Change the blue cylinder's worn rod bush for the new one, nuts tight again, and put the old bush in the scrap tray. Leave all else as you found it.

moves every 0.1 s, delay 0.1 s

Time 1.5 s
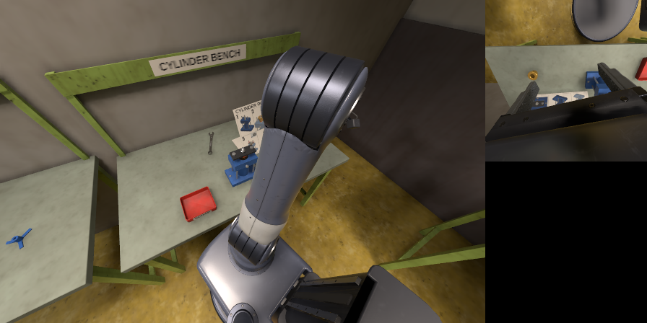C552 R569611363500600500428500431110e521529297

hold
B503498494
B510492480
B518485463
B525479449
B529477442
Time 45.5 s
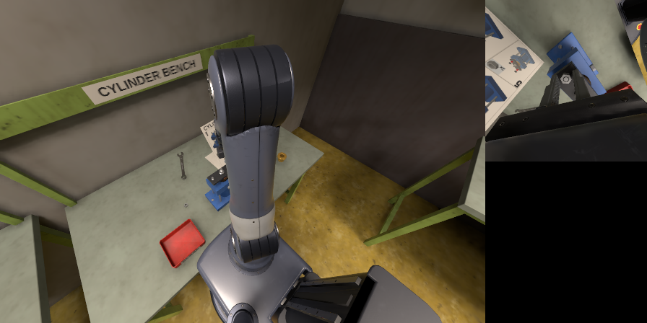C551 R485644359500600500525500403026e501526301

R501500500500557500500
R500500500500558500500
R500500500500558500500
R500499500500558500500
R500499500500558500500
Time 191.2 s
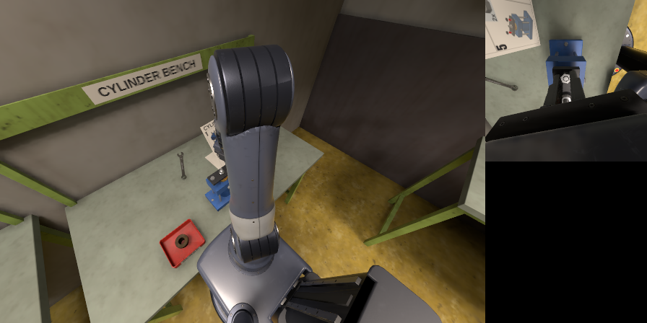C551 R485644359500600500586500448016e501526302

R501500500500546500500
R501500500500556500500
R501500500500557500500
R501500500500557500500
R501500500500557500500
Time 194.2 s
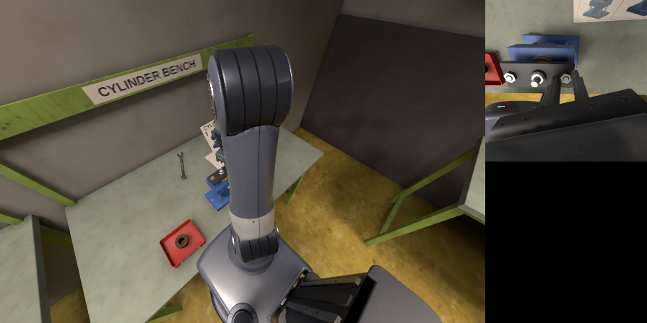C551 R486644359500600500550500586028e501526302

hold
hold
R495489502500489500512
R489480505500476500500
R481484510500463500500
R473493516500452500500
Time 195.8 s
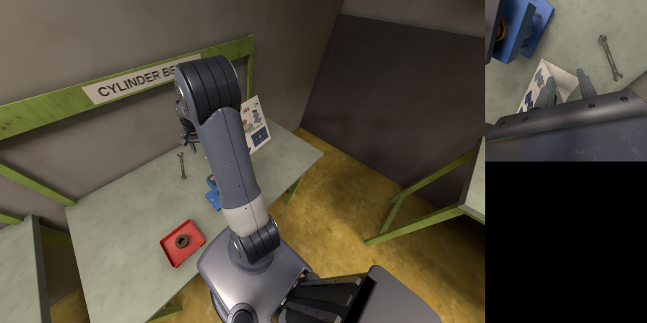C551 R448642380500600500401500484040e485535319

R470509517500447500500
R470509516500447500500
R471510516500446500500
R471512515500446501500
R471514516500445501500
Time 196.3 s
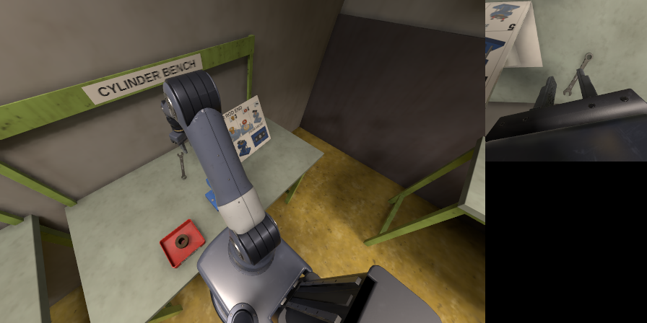C551 R431648389500600500461500408040e474545328

R472515515500446500500
R474516515501447500500
R474519514501446501500
R476522513500446501500
R478524512500446500500
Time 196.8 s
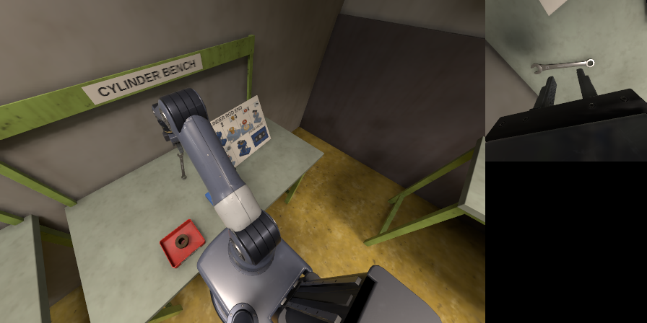C551 R416657397500600500558500419040e464558337

R481527510500446500500
R484529508500447501500
R489528506500451501500
R494526504501457501500
R497522502501465501500
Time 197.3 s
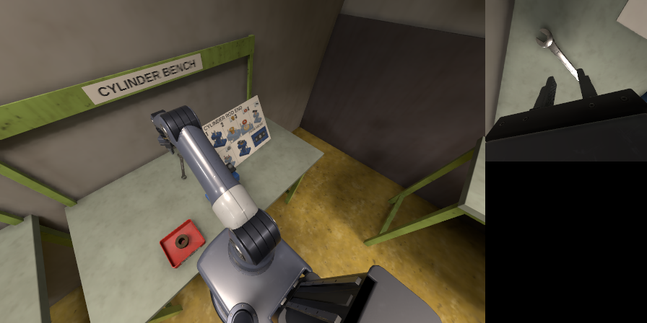C551 R407672402500600500600500502040e456574343

R499517501500473500500
R500509500500485500500
hold
hold
R501499500500500500500
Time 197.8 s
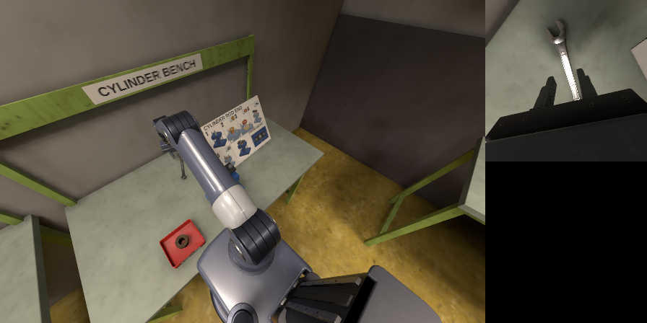C551 R407679402500600500594500534040e454579345

hold
R501504500
R501513501
R501521503
R501524503
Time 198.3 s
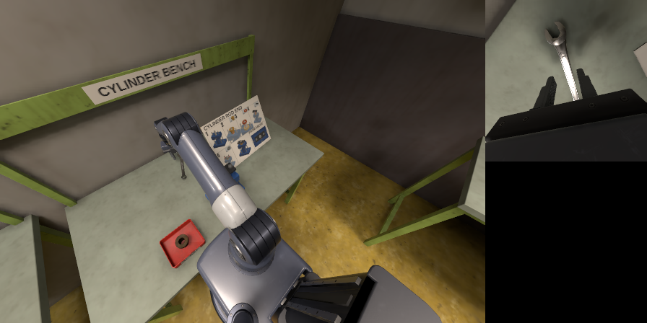C551 R407683403500600500594500534040e454581346

R500521501
R500516500
R501511499
R501506500
R501503500
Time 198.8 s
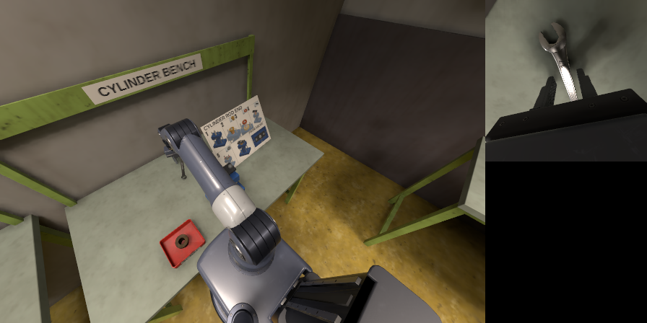C551 R407692403500600500594500534040e452589348

hold
hold
R501499499500501500460
hold
hold
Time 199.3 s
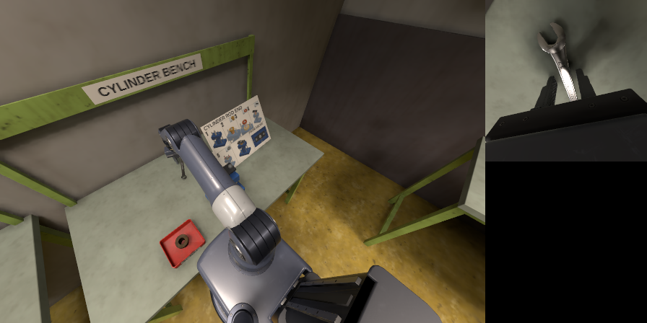C551 R407693404500600500594500533033e452589348

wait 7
R501499499
hold
hold
hold
R503486496500505501500
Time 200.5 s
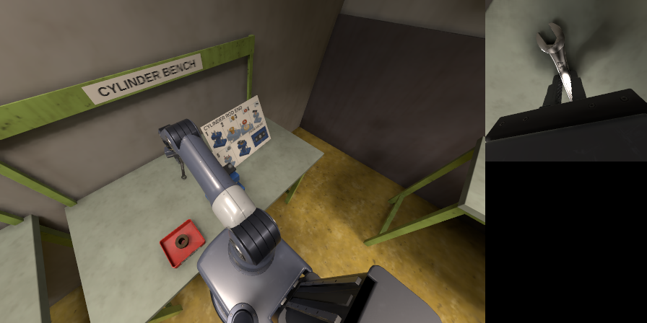C551 R407693403500600500594500533018e452589348

R505474491500511501500
R511466483500519500500
R517465473500526499500
R521462465500531500500
R524460460500535500500
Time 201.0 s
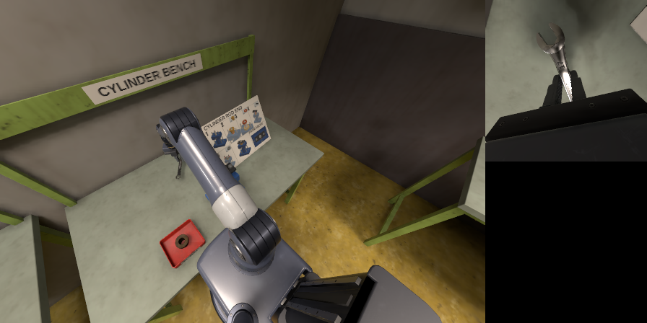C551 R411680396500600500600500506018e456573343

R526461457499536500500
R526463456499536500500
R526463456499536499500
R527463455499537499500
R527466457499535500500
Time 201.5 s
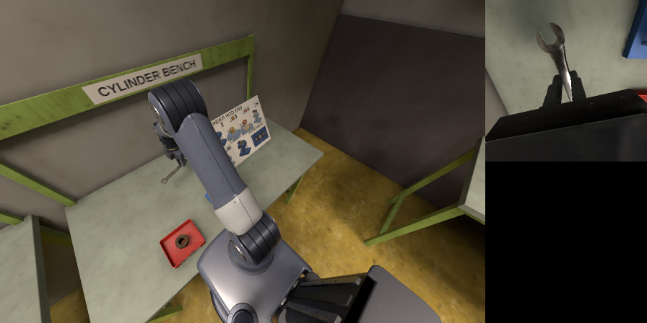C551 R424660373499600501582501443018e468546325

R526468458500534500500
R524472461499531500500
R522475463499528500500
R520480468499525499500
R517484471499522499500
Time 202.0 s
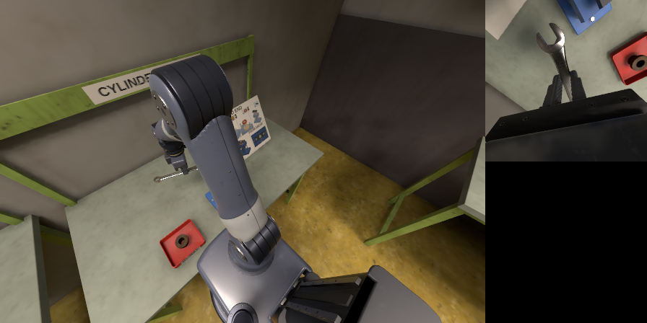C551 R437644352499600501534501406018e483530305

R514491476499518500500
R512498481500514500500
R507505489500509500500
R503509496500504500500
R501506499
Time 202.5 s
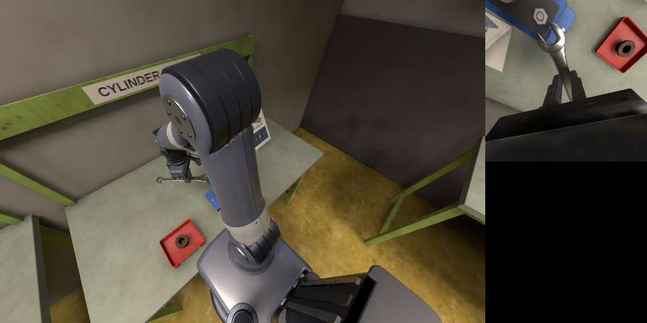C551 R444641340500600501503501400018e490526296

hold
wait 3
R501500500
R500500501
hold
R501500501500501500500
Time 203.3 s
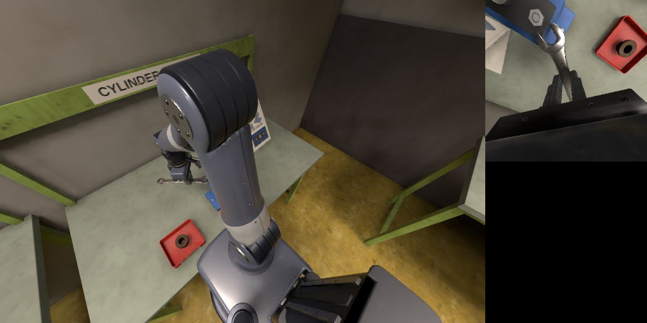C551 R444643340500600500503500400018e489527297

hold
R501499500
hold
R502500500
R505501501
R506501502
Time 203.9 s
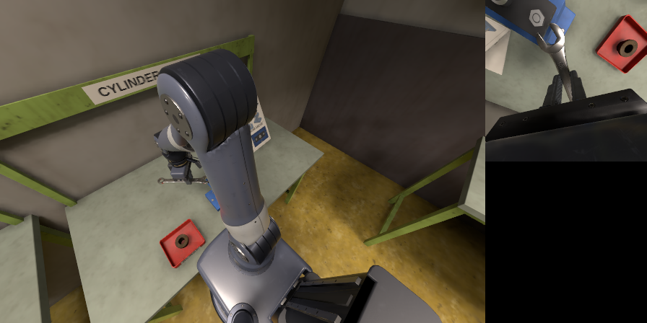C551 R445643340500600500502500400018e489527297

R506500502
R506500502
R506500501
R506500501
R506499502
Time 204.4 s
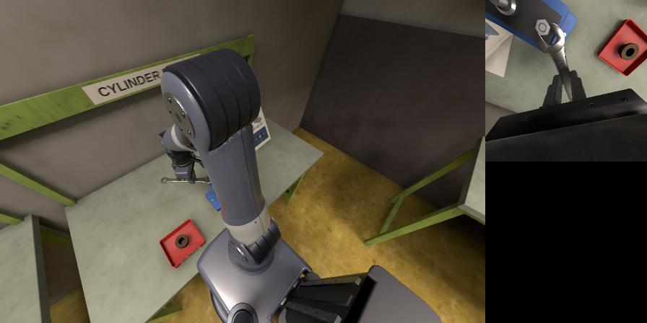C551 R447644341500600500502500400018e490527298

R505499502
R505499501
R505499501
R504499501
R504499501
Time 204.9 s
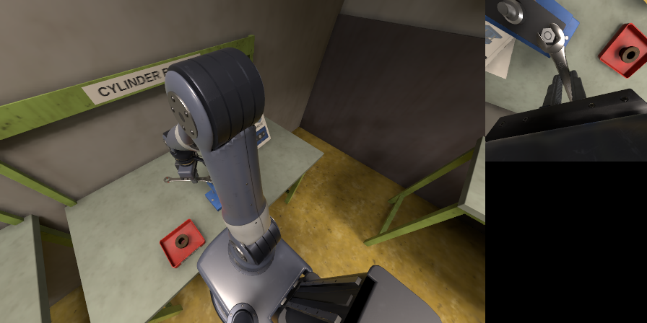C551 R450644342500600500502500400018e491526297

hold
hold
R502500504500507500500
R502500509500514500500
R502499511500517500500
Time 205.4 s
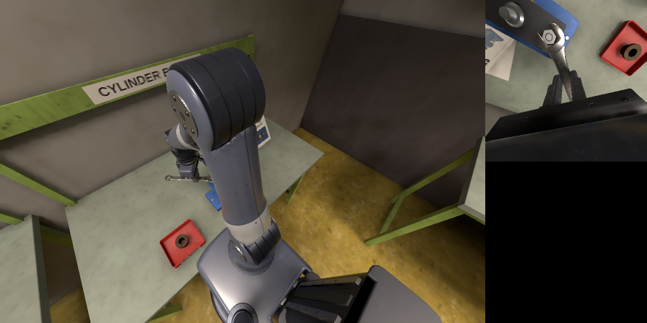C551 R451644343500600500495500400018e492526298

R503499511500518500500
R504499511500518500500
R504499511500518500500
R505499511500518500500
R506499511500518500500
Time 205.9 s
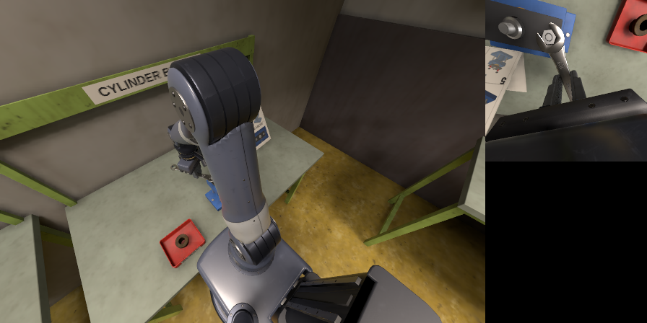C551 R452644349500600500465500406018e491527301

R507499510500519500500
R507499510500519499500
R508499510500519499500
R509499510501519499500
R510499510501520499500
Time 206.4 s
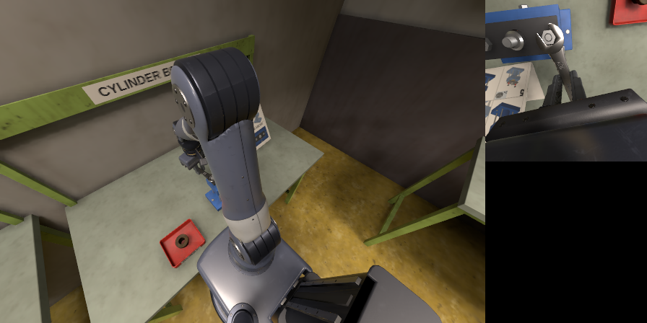C551 R454644353499600500438499422018e491528303

R510499509501519499500
R508499506501512499500
R505499503500506499500
hold
hold
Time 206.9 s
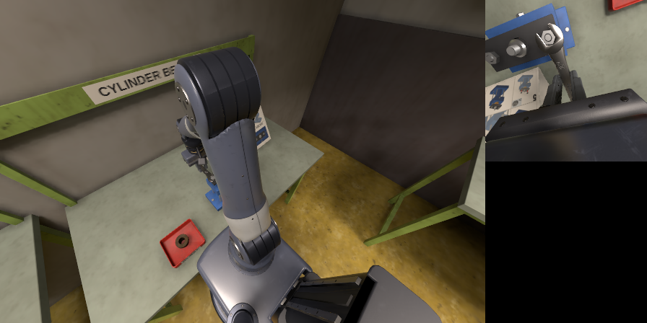C551 R456644355499600499425499434018e492528304

R502499500501498499500
R500499499501494499500
R499499499
R497499501500497500500
R495499503
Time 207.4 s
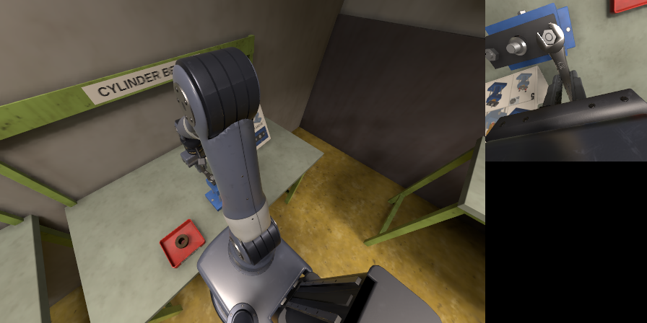C551 R455644355500600500428500430018e491528304

R492499505
R490498506
R491496506500501500500
R499487506500505500500
R509479508500511500500
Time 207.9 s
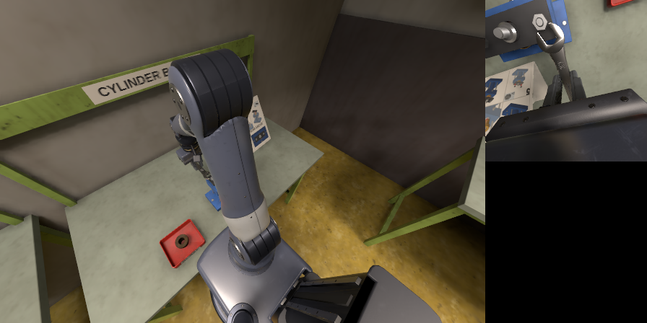C551 R451643357500600500428500430018e489529306

R524479515501519500500
R536484522500526500500
R543490527500530500500
R546495529500531500500
R544499528500530500500
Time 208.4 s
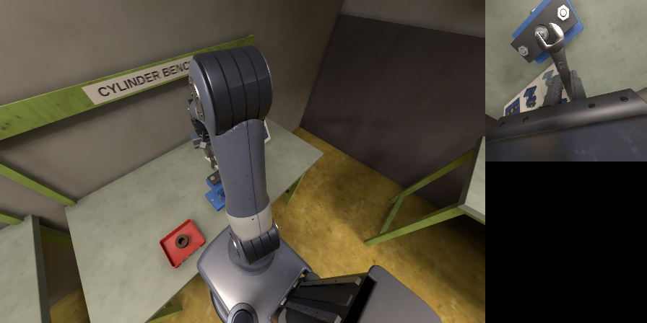C551 R465634367500600500407500463018e495527305

R540502525500527499500
R535505522501524499500
R530508519501521500500
R523512514500518500500
R516515509500515499500
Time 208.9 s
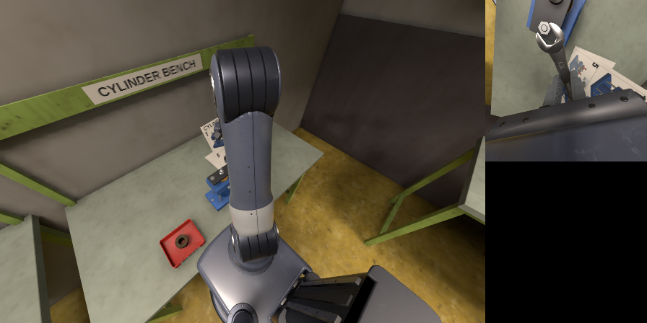C551 R486637381499600500401499514018e500529312

R508515505501509499500
R503512501501504500500
R500507500
R500501499
R500499499500500500500
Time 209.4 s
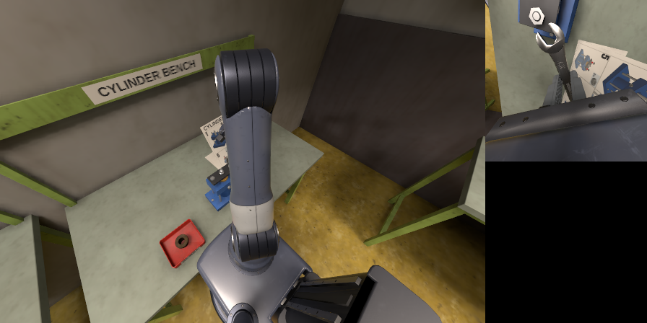C551 R489643383500600500403500526018e501532317

hold
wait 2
R500500499
R500500497
R500501494
R500500494
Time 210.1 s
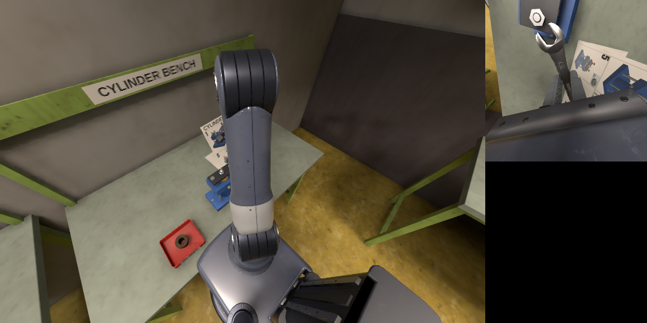C551 R489643382500600500403500526018e501531317

R501500494
R501500494
R501500493
R501499494500500500500
R501499494
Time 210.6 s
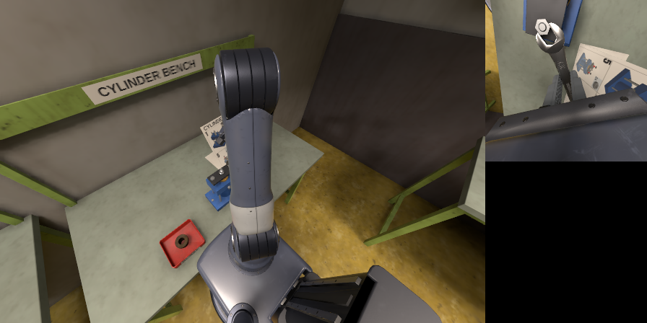C551 R489644379500600500404500526018e501531315

R500499495
R500499495
R501499495
R501499496
R501500497
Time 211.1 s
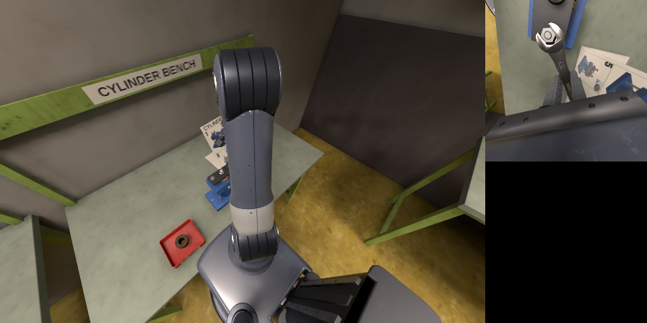C551 R489644376500600500404500526018e501530313

hold
hold
R504500497500506500500
R508499496500512500500
R509499495499515500500
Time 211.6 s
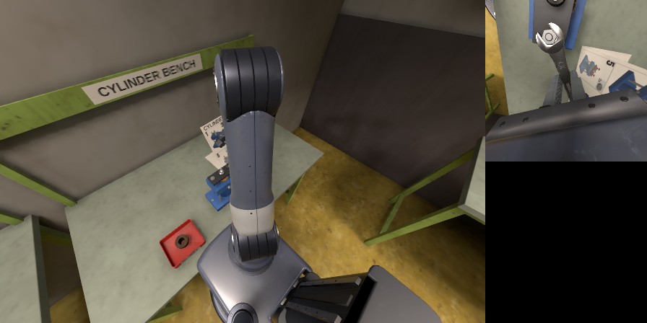C551 R490644376499600501405499532018e501530312

R510499495499517500500
R510499494499518499500
R510499493499518499500
R510499493499518500500
R510499492499518500500
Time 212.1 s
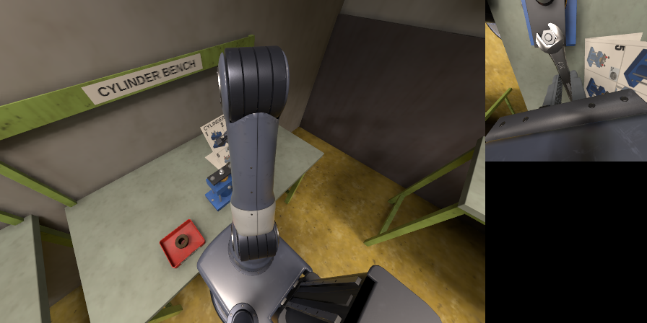C551 R494644374500600501418499557018e503529311

R509499491499518500500
R509499491499518499500
R508499490499518499500
R508499490499517500500
R506500492499512500500
